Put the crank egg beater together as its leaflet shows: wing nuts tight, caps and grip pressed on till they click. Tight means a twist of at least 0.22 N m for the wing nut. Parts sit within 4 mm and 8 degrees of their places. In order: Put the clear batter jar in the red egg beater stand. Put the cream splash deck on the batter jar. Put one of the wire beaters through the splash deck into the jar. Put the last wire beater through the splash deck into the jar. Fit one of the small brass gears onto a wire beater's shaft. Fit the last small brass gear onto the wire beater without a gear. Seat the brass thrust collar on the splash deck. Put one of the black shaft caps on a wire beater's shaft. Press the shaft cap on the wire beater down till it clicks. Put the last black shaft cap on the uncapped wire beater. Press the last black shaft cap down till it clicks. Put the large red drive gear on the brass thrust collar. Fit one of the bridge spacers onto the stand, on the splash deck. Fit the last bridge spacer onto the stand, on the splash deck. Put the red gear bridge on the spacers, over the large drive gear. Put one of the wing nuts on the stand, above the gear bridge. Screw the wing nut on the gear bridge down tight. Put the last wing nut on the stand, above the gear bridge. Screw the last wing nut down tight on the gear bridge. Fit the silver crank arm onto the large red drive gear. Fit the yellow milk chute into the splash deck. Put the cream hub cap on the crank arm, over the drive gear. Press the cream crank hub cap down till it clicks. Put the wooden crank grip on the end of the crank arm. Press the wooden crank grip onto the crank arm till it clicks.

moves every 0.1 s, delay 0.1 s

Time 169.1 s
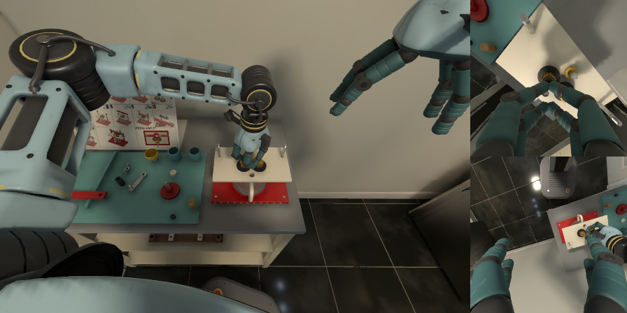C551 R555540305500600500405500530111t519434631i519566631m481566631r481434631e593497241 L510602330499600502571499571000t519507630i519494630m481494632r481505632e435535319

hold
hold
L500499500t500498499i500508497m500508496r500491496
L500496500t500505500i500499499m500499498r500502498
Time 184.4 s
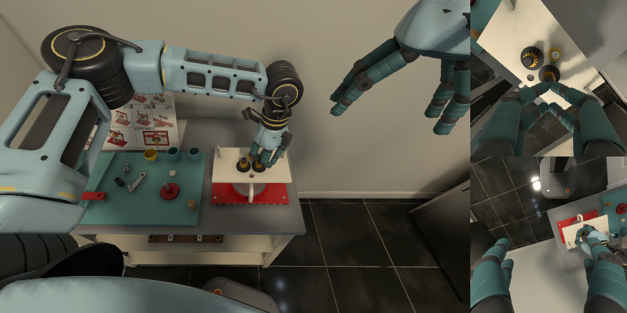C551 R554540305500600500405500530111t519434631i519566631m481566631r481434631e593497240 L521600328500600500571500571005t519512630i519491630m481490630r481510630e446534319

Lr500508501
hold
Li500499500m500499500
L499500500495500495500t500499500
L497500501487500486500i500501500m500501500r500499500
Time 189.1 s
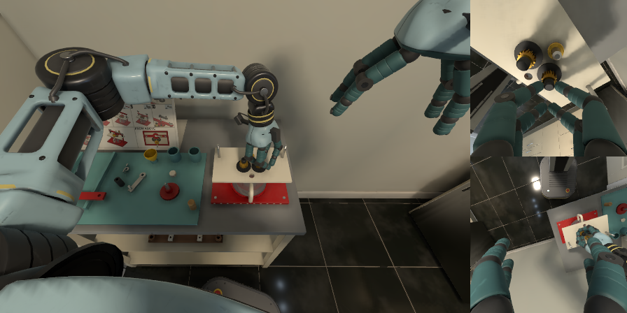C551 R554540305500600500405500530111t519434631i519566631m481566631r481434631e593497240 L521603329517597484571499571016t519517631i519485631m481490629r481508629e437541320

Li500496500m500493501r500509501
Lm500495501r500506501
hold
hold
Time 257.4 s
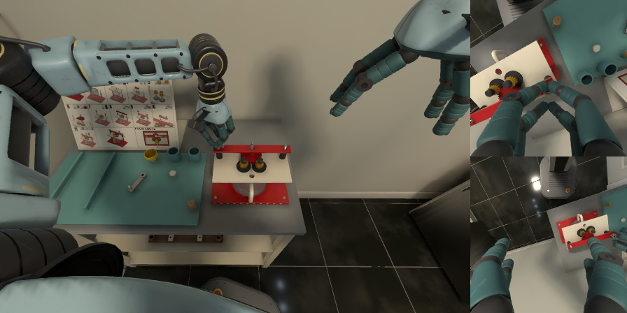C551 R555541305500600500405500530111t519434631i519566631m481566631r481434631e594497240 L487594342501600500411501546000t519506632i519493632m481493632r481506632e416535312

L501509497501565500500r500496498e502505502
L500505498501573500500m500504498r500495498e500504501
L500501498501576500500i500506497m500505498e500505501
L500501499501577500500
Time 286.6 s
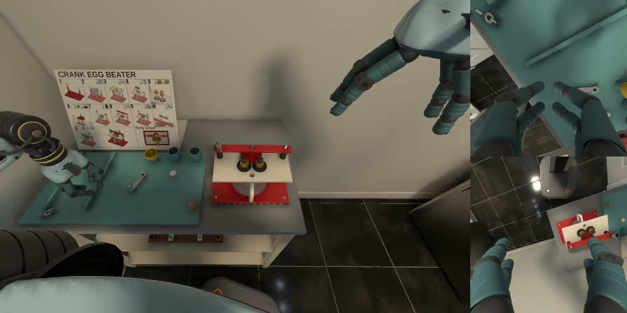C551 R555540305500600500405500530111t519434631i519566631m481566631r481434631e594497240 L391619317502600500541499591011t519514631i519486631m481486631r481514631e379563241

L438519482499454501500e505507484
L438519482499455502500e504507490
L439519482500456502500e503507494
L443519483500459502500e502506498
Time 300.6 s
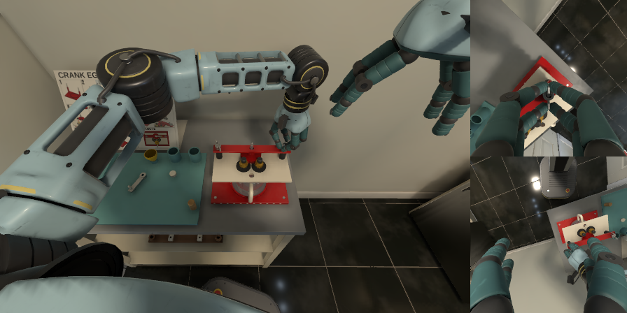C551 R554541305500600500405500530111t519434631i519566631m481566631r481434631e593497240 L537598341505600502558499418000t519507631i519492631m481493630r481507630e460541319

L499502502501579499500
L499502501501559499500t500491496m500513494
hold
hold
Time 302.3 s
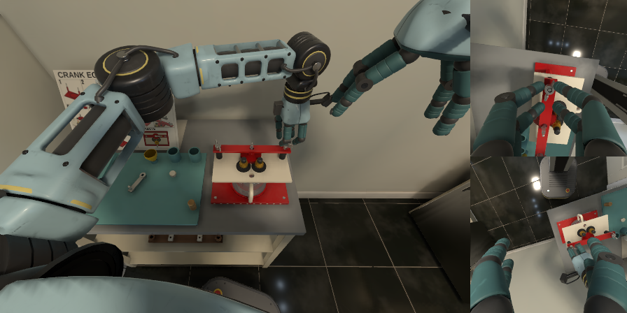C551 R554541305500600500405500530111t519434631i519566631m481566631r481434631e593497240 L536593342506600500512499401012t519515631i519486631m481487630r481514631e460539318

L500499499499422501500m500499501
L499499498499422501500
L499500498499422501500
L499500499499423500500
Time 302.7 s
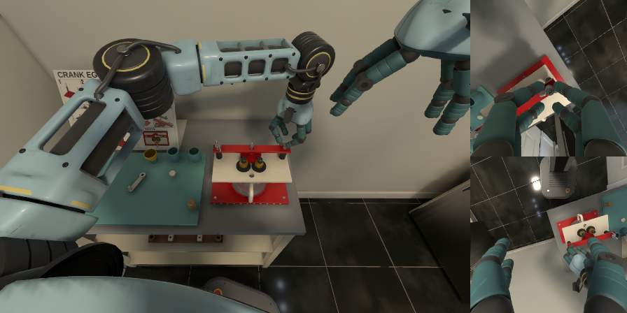C552 R554540305500600500405500530111t519434631i519566631m481566631r481434631e593497240 L537593342503600502587499450012t519515631i519486631m481486631r481514631e462537317

L500499499499423500500
L500499499499423500500
L499499499499422500500e507493496
L499500499499422500500
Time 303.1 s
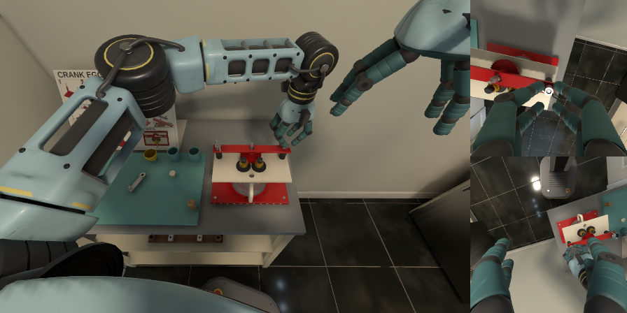C552 R554540305500600500405500530111t519434631i519566631m481566631r481434631e593497240 L537593342500600502595499531012t519515631i519486631m481485631r481514631e463536316

L499499499499422499500
L499499499499423499500
L499499499499423499500
L499499499499423499500
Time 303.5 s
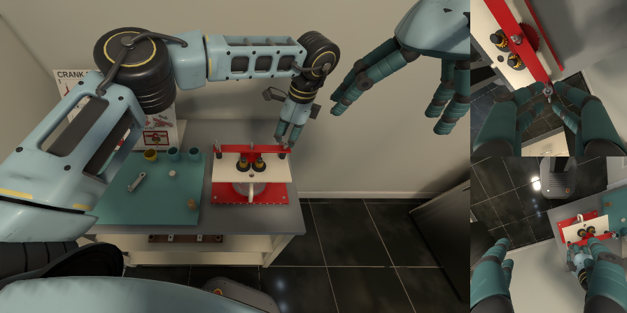C551 R554540305500600500405500530111t519434631i519566631m481566631r481434631e593497240 L536593342499600501541499591012t519515631i519486631m481485631r481514631e464533316

L499500499499422499500
L499500499499422499500
L499499499499422499500
L499499499500426499500
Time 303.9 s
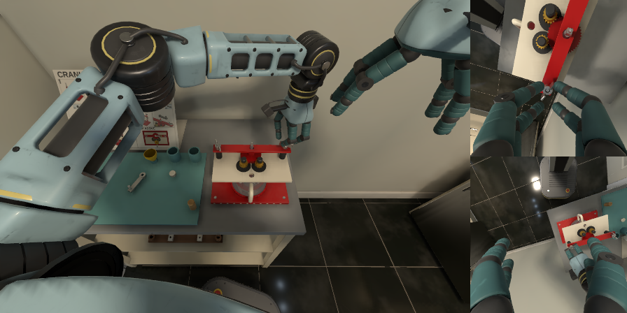C552 R554540305500600500405500530111t519434631i519566631m481566631r481434631e593497240 L537593341500600500460500591012t519515631i519486631m481485631r481514631e464532315

L499499499500446499500
L499500499500468500500
hold
hold
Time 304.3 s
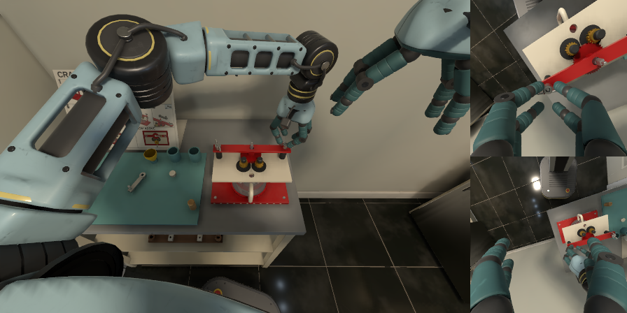C551 R554540305500600500405500530111t519434631i519566631m481566631r481434631e593497240 L537593341501600500413501548012t519515631i519486631m481485631r481514631e464530315

hold
hold
Lt500495500i500504500m500506500r500496500
hold
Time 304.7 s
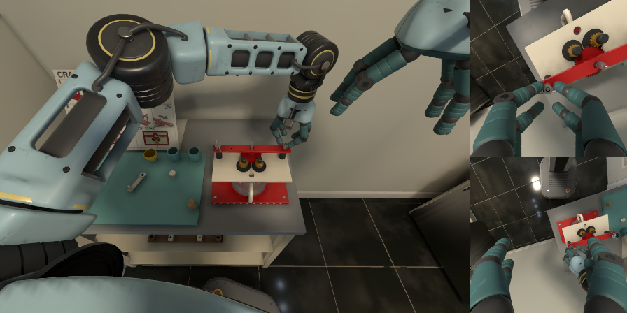C552 R554540305500600500405500530111t519434631i519566631m481566631r481434631e593497240 L537593342501600500410501545012t519515631i519486631m481485631r481514631e465530314

Lt500495500i500504500m500506500r500496500
Lt500495500i500505500m500506500r500496500
Lt500495500m500506500r500496500
Lt500495500i500505500r500496500
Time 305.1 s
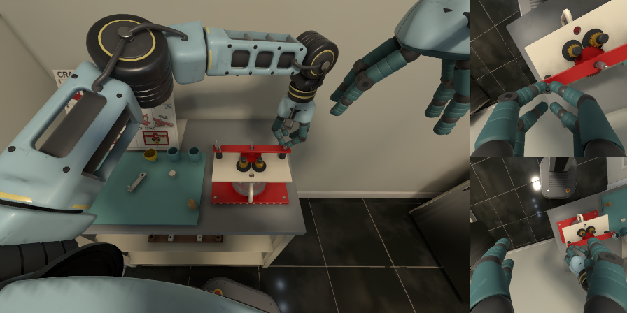C552 R554540305500600500405500530111t519434631i519566631m481566631r481434631e593497240 L537593342501600500411501545001t519508631i519491631m481493632r481509631e465530314

L499500499i500504500r500496500
L499504499t500496498i500506498m500507497r500495498
L499510499500504500500t500495498r500494498e502502500
L499513498500525500500m500506497
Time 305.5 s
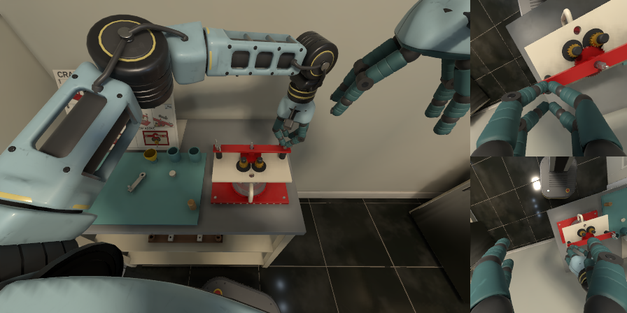C551 R554540305500600500405500530111t519434631i519566631m481566631r481434631e593497240 L537593342501600500411501545000t519506631i519493632m481495632r481507631e465530314

L499513498500548500500i500506497m500506497
L499509498500566500500
L499505499501573499500
L499501499501576499500
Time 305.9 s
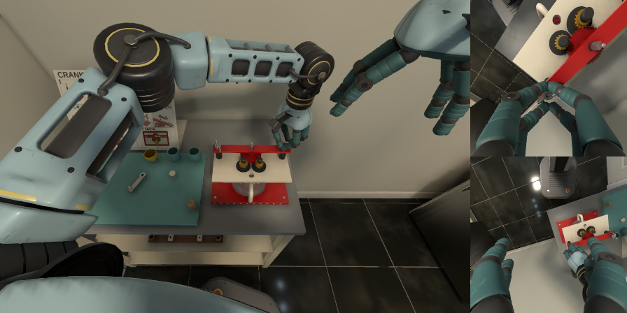C552 R554541305500600500405500530111t519434631i519566631m481566631r481434631e593497240 L537597341501600499442501581000t519505631i519493631m481495632r481507631e465532315

L499501499501577499500t500497498
L499501499501578500500t500493497i500511495m500511495r500489495
L499501499501578500500t500489494i500517491m500517491r500483491
L499500499501577500500i500518491
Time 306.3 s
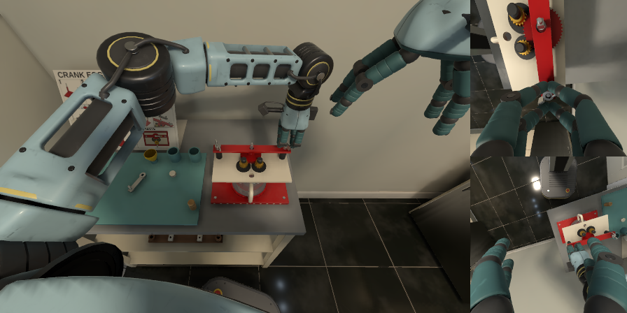C551 R554541305500600500405500530111t519434631i519566631m481566631r481434631e593497240 L537598341501600500521500598000t519504631i519493631m481495631r481507631e464535316

L499500499501577500500
L499500500501577500500
L499500500501578500500
L499500500501578499500
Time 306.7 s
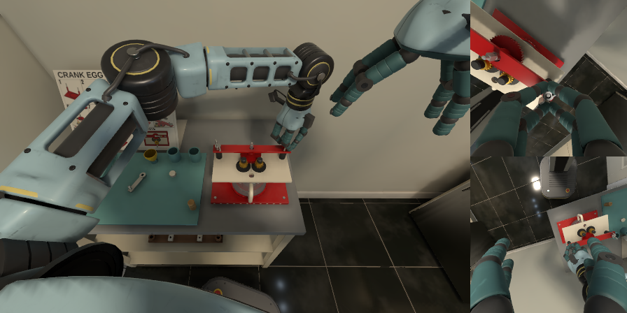C551 R554541305500600500405500530111t519434631i519566631m481566631r481434631e593497240 L537598341501600500586500551000t519504631i519493631m481496631r481507631e464538317

L498500499501577499500
L498500500501577499500
L498500500501577500500i500517492
L499500500501578500500e501503500
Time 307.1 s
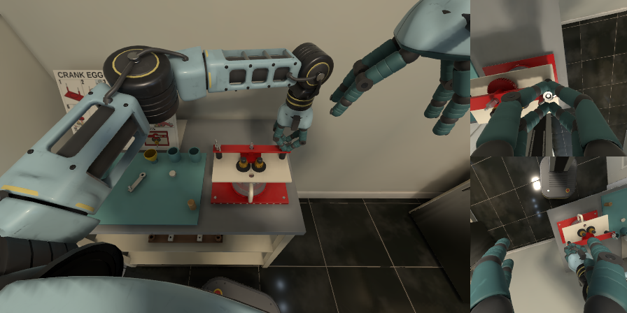C551 R554541305500600500405500530111t519434631i519566631m481566631r481434631e593497240 L537598341501600500598499480000t519504631i519493631m481496631r481507631e463540317

L499500499501578500500
L499500499500578500500
L499500499500577500500
L499500500500577500500
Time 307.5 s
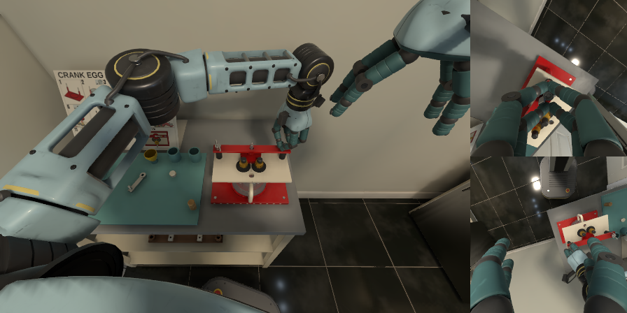C551 R554541305500600500405500530111t519434631i519566631m481566631r481434631e593497240 L537598341501600500542500409000t519504631i519493631m481496631r481507631e463541318

L499499500500570499500t499491496i500515493m500514493r500486493
L499496500500530499500t499489495i500517491m500516491r500483491
L499492499500483500500
L499488499500446500500t500491496i500515493m500514493r500486493
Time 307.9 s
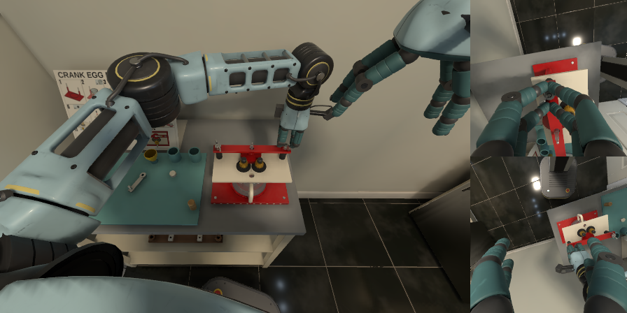C552 R554541305500600500405500530111t519434631i519566631m481566631r481434631e593497240 L537597341501600500484500401000t518504631i519493631m481496631r481507631e463542318

L499487498500427500500t500490495i500516492m500516492r500484492
L499489499499420500500i500517491m500516491e501488497
L499492499499418500500t500489495r500483492e502489497
L499495499499417500500
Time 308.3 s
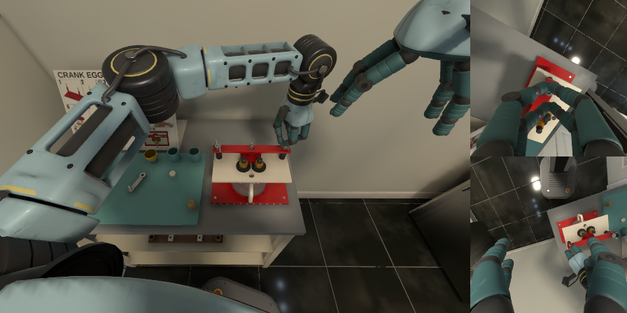C552 R554541305500600500405500530111t519434631i519566631m481566631r481434631e593497240 L537594341501600500545500411000t518504631i519493631m481496631r481507631e463539317

L499497499499417500500
L499499499500417500500t500492496i500513494m500512494r500487494
L499499499500417500500t500498499i500504498m500504498r500496498
L499500499499417500500
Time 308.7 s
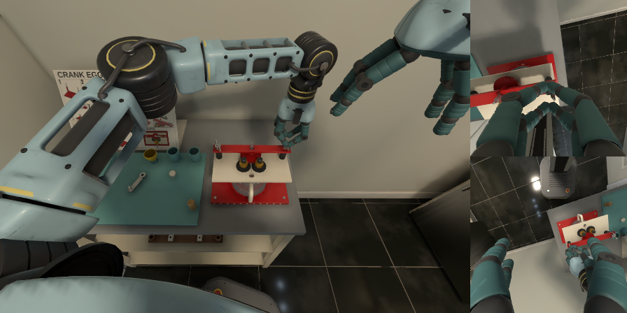C552 R554540305500600500405500530111t519434631i519566631m481566631r481434631e593497239 L537593341501600500600499490000t519504631i519493631m481496631r481507631e463536317

L499500499499417500500r500496498
L499501499499417500500t500498498m500504497
L499502499499417500500
L499505499499417500500r500496498
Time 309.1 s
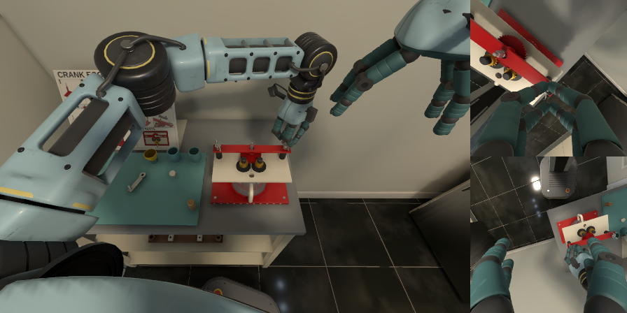C552 R554540305500600500405500530111t519434631i519566631m481566631r481434631e593497240 L537593341501600500570499571000t519505631i519493631m481495631r481507631e463535316

L499509499499425500500i500504498
L499511499499466500500
L499511499500513500500
L499508499501549500500t500498499e502505501
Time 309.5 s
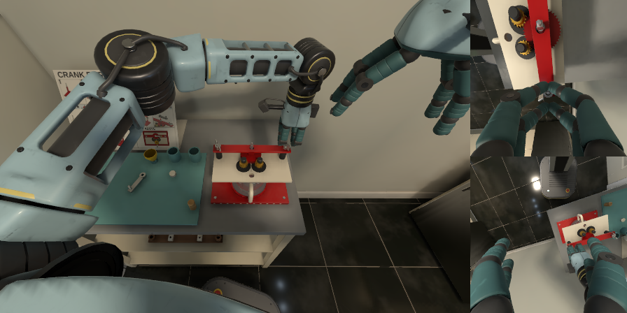C551 R554540305500600500405500530111t519434631i519566631m481566631r481434631e593497240 L537596341501600500513500599000t519506630i519493631m481494631r481507631e464534316

L499505499501566500500
L499502499501571500500t500494497i500510495m500510495r500491495
L499502499501572500500t500490495i500516492m500516492r500485492
L499501499501573500500r500484492
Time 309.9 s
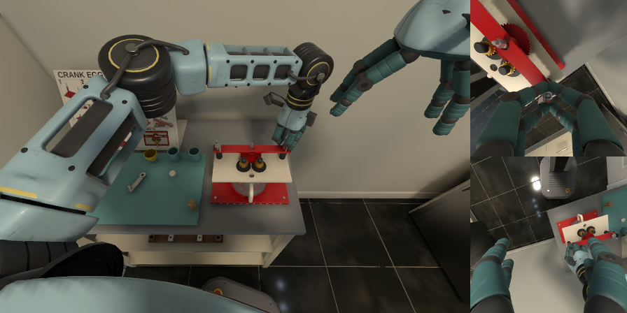C551 R554541305500600500405500530111t519434631i519566631m481566631r481434631e593497240 L537598341501600500571499570000t519505630i519493630m481495630r481507630e464536316

L499501499501573500500
L498500499501573500500t500490496
L498500499501573500500i500516492m500515492
L498500499501573500500
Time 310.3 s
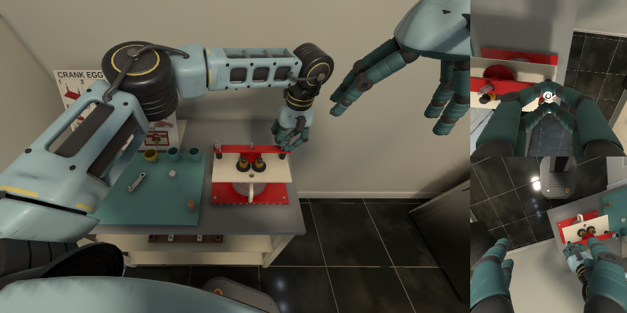C551 R554541305500600500405500530111t519434631i519566631m481566631r481434631e593497240 L537598341501600500600499499000t519504630i519494630m481496630r481507630e464538317

L499500500501573500500t500489495m500516492r500483492
L499500500500573499500i500517492
L499500500500573500500
L499500500500573499500
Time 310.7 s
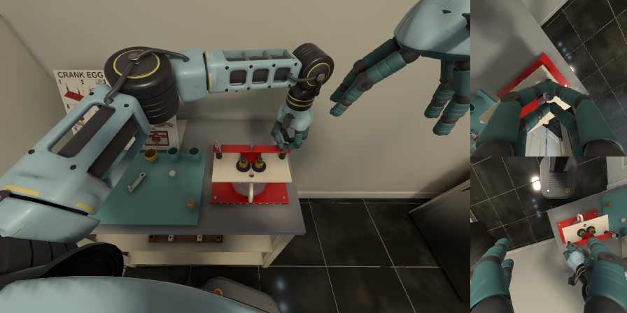C551 R554540305500600500405500530111t519434631i519566631m481566631r481434631e593497240 L537598341501600500570499429000t519504630i519493631m481497630r481507631e464540317

L499500500501573499500
L499500500501573499500
L499500500501569500500
L499500499500551500500
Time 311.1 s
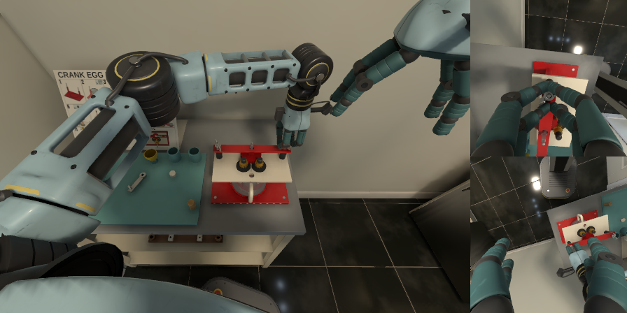C551 R554541305500600500405500530111t519434631i519566631m481566631r481434631e593497240 L537598342501600500499500400000t519504630i519493631m481497630r481507631e463542318

L499500499500530500500
Lt500491496i500515493m500513493r500485493
Lt500493497i500512495m500511495r500487495
Lt500495499i500508497m500507498r500492497
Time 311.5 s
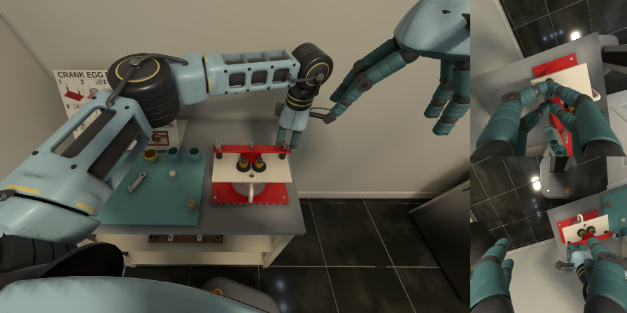C551 R554541305500600500405500530111t519434631i519566631m481566631r481434631e593497240 L537598341501600500465500406000t519504630i519493631m481497630r481507631e463542318

Lm500507497
L499500499500496500500r500491496
L499496499500475500500i500510496m500509496r500490496
L499492499500451500500t500496498i500508497m500506497r500492497e501490498
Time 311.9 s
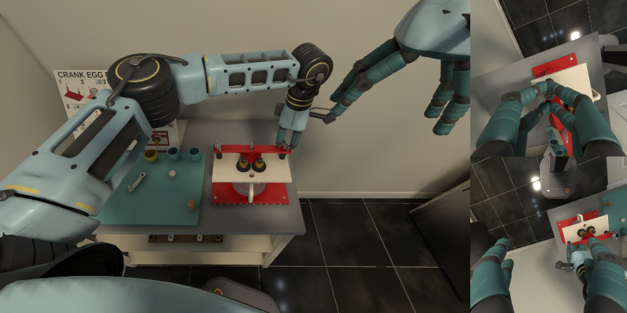C551 R554541305500600500405500530111t519434631i519566631m481566631r481434631e593497240 L537598341501600500467500406000t519504631i519492632m481496631r481508631e463542318

L499488499499432500500m500507497e502489498
L499487499499423500500t500495497i500510496m500508496r500491496e501487497
L499489499499419500500t500493497i500512495m500510495r500489495e502491498
L499492499499418500500t500492496i500514494m500513494r500486494
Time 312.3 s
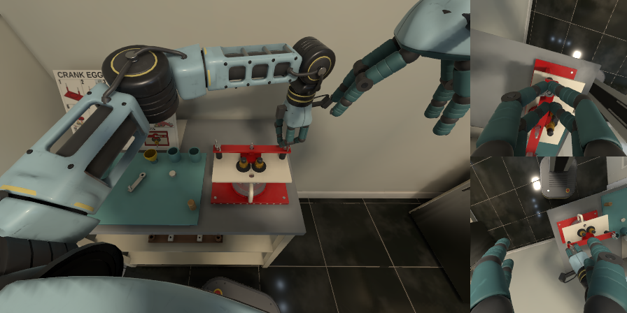C552 R554541305500600500405500530111t519434631i519566631m481566631r481434631e593497240 L537595341501600500535499406000t519504631i519493632m481496631r481508631e463539317

L499495499499417500500t500490495i500516492m500515492r500484492
L499498499499417500500i500516492r500484492
L499499499499417501500t500495498i500508497m500507497r500492497
L499499499499417501500t500498499i500505498m500504498r500495498
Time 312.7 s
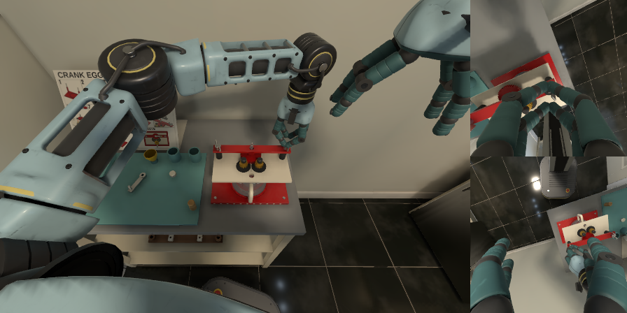C552 R554541305500600500405500530111t519434631i519566631m481566631r481434631e593497240 L537593341501600499595499468000t519504631i519493631m481496631r481507631e463537317

L499499499500417501500r500496498
L499499499500416500500t500498499i500504498m500504498
L499501499500416500500t500497498i500505497e502492497
L499503499499416500500
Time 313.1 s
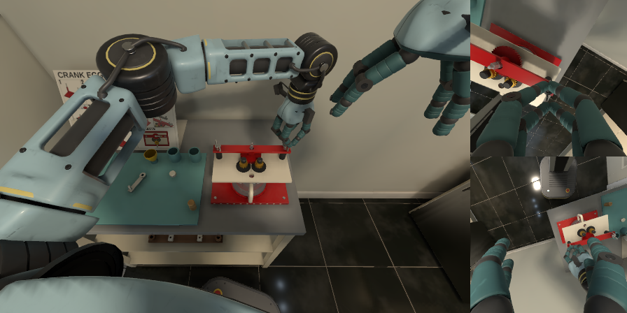C552 R554541305500600500405500530111t519434631i519566631m481566631r481434631e593497240 L537593341501600500590499544000t519505631i519493632m481495631r481508631e464536316

L499506499499417500500t500498498
L499508499499425500500
L499510499500466500500i500504498
L499511499500514500500
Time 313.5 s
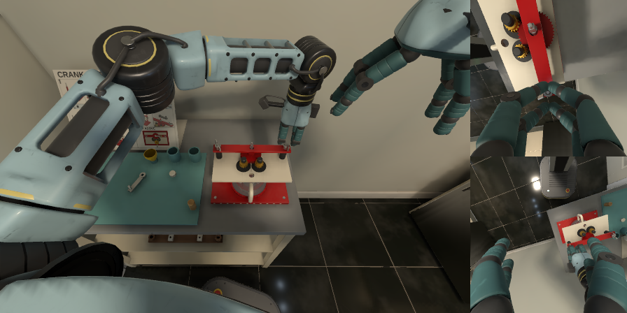C552 R554540305500600500405500530111t519434631i519566631m481566631r481434631e593497240 L537595341501600500515500599000t519506630i519493631m481495631r481508631e464533316

L499509499500550500500
L499505499500567500500
L499502499501572500500
L499501499501574500500t500494498i500510496m500509495r500490495
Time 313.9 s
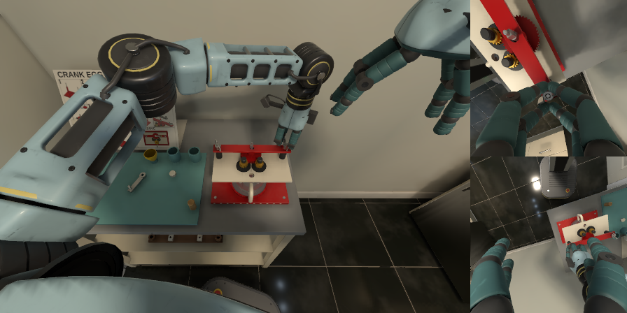C551 R554540305500600500405500530111t519434631i519566631m481566631r481434631e593497240 L537598341501600499557500582000t519505630i519493631m481495631r481508631e464536316

L499501499501574500500t500490495i500516492m500515491r500484491
L498500499501574499500r500483491
L498500499501574499500t500490496i500516492m500515492
L498500499501574499500
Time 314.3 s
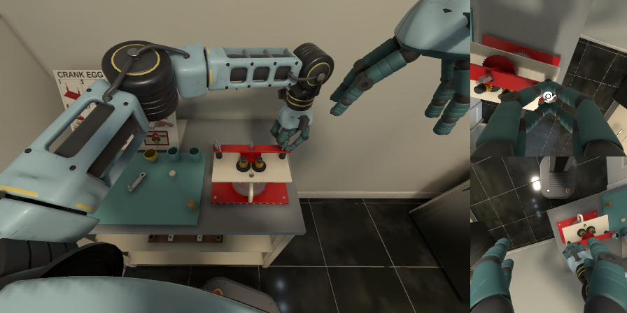C551 R554540305500600500405500530111t519434631i519566631m481566631r481434631e593497240 L537598341501600500599499517000t519504630i519493631m481496630r481507631e464538317

L499500499501574500500m500515492e501503500
L499500500501574500500t499490495
L499500500501575500500t499489495i500517492m500516492r500483492
L498500500500575500500
